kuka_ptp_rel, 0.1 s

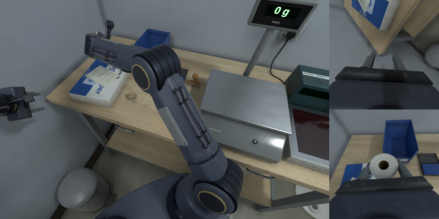R joints -29 57 -15 54 -62 57 -97, 739 -135 170, 64 -50 -58, -61 -79 0, 71. L joints 56 56 85 91 99 -52 -72, 624 264 114, 63 -27 -72, -71 16 -68, 50. Torso joints 502. Camera 41 -30 607, 54 -25 -80, -42 -91 0

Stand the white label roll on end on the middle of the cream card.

R: PTP_REL {A1 -0.68, A2 2.13, A3 0.60, A4 -1.75, A5 0.05, A6 -0.27, A7 -0.35}
R: GRIP(58.2)
